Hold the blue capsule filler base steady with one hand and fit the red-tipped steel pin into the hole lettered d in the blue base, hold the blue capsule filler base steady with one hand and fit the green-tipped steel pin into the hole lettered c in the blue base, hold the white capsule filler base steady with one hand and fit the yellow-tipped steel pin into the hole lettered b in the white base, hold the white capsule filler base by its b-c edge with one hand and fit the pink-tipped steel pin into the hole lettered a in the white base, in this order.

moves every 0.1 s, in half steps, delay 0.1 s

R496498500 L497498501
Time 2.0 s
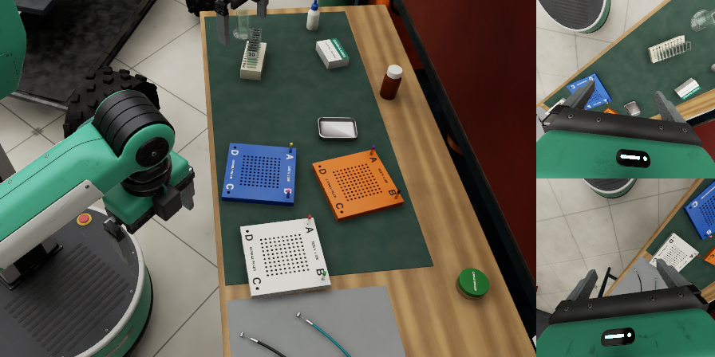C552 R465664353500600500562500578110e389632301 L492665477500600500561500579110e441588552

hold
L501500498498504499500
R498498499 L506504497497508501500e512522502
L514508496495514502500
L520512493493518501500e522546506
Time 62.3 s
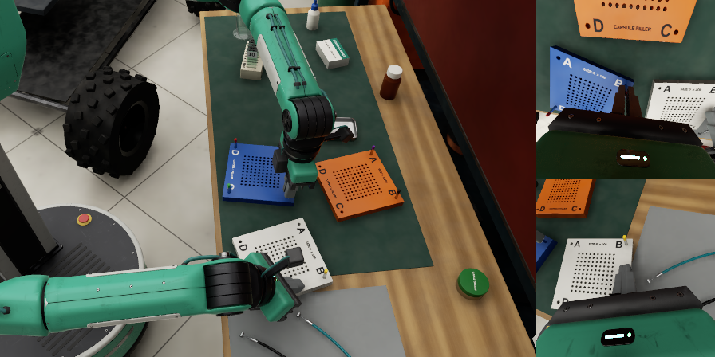C552 R521717357557574536553500415000e397669327 L518714408492600497520499402005e490651496

L498480499
L498476499
L498472499
L498472499
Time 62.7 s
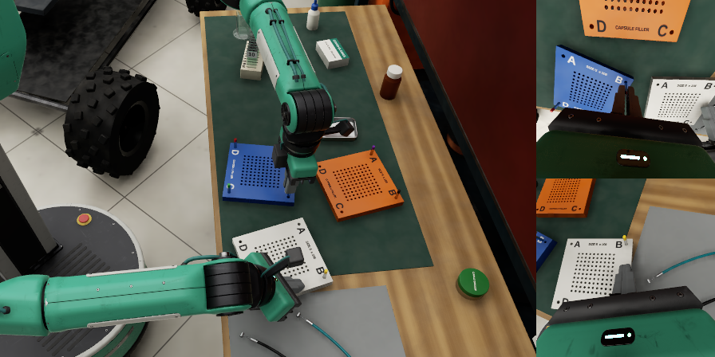C552 R521717357557574536553500415000e397669327 L518710408493600497520499402005e490649497

L498480499
hold
hold
hold
L499482490
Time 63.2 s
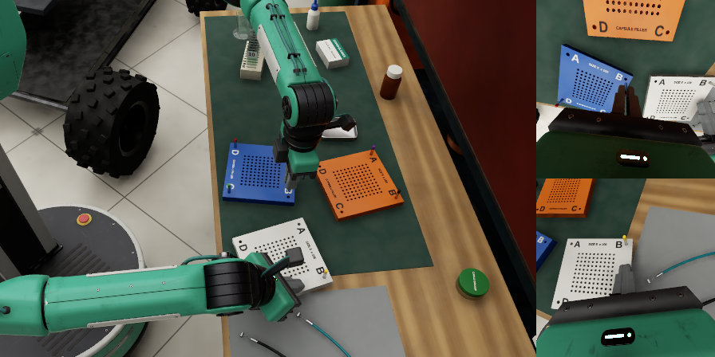C552 R521717357557574536553500415000e397669327 L518707408493600497520499402005e490648497

L503468479
L511472453
L518488432502500501500e516498424
L518512432
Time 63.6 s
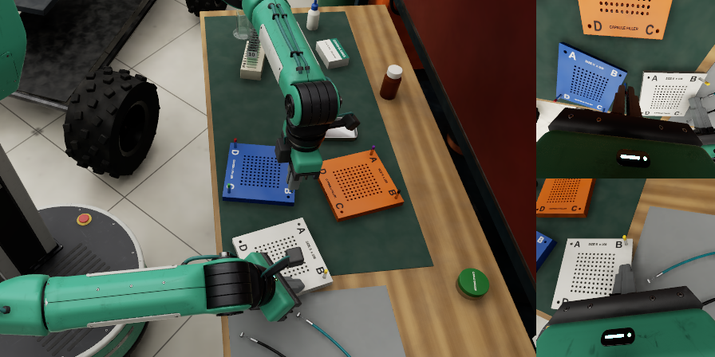C552 R521717357557574535553500415000e397669327 L519703403492600497520499402005e492647492

L514530448
L506538473500498500500
L500532491
L498516499
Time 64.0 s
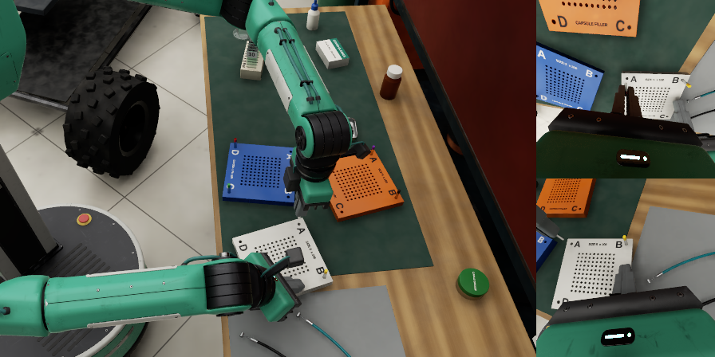C552 R521717357557574536553500415000e397669327 L522707392491600498520500402005e493649479

hold
hold
hold
L500502500
L503504499498500499500
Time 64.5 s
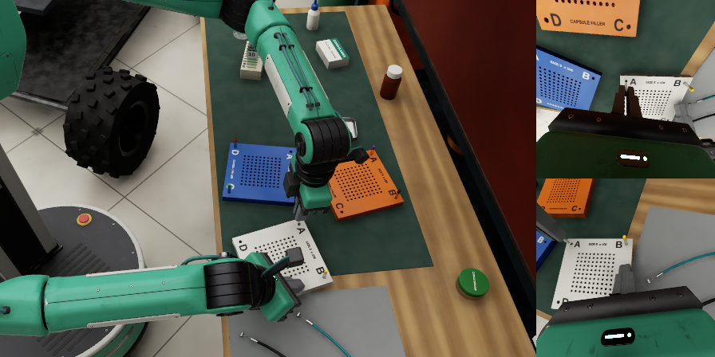C552 R521717357557574536553500415000e397669327 L522710392491600498521500402005e493651479

L502506501
L500506500
L497508501
L496508500
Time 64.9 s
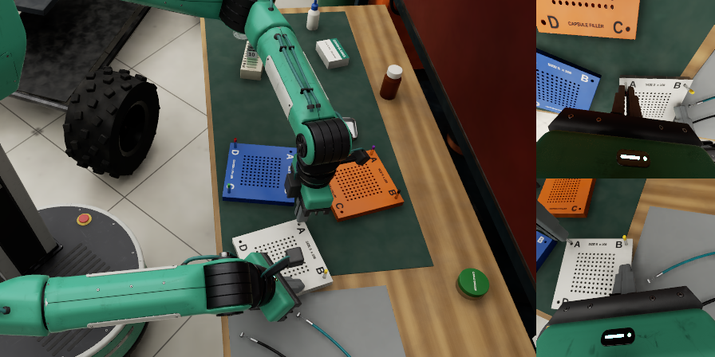C552 R521717357557574536553500415000e397669327 L523712392492600497521499402005e493651479

L497506501
hold
hold
L497496501
L497488501
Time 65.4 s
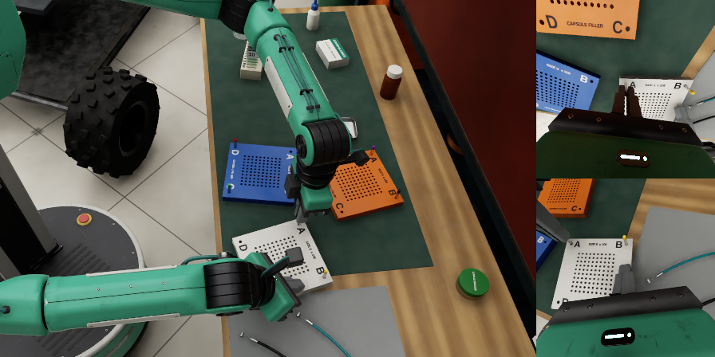C552 R521717357557574536553500415000e397669327 L523712392492600497521499402005e493651479

hold
L497492498
hold
hold
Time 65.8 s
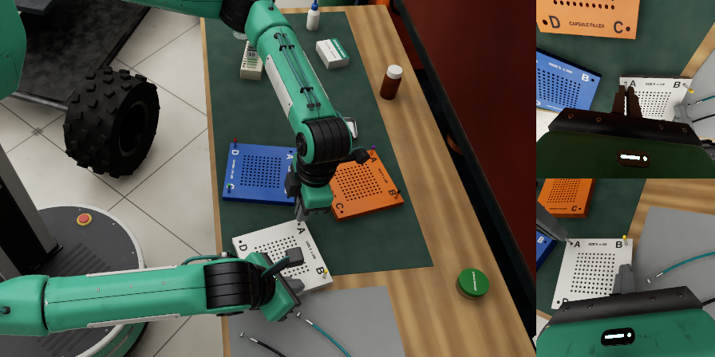C552 R521717357557574536553500415000e397669327 L523711392492600497521499402005e493651479

L497500501
hold
L498504499
L498506499
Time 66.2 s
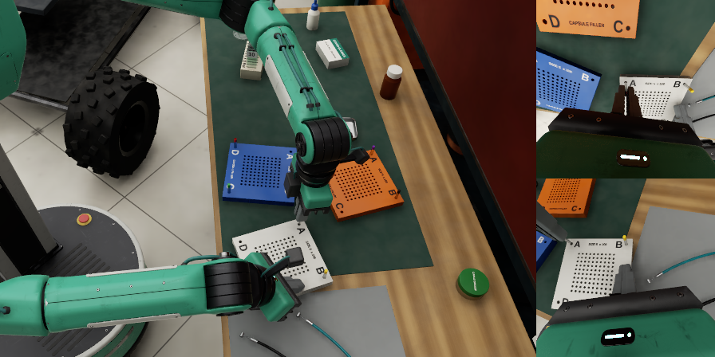C552 R521717357557574536553500415000e397669327 L523711392492600497521499402005e493651479

L498508499
L497508501
L497506501
hold
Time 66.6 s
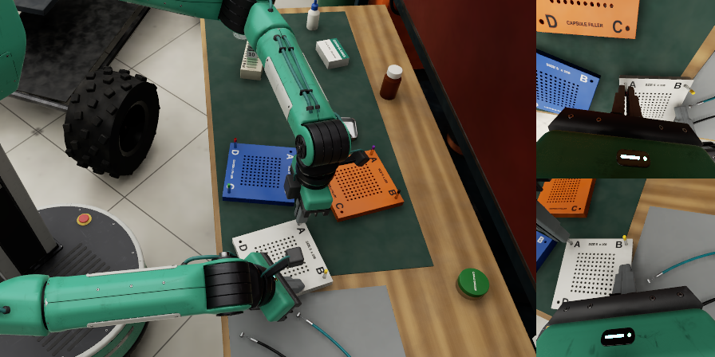C552 R521717357557574536553500415000e397669327 L523712392492600497521499402005e493652479

hold
L497496501
L497486501
L498484499
hold
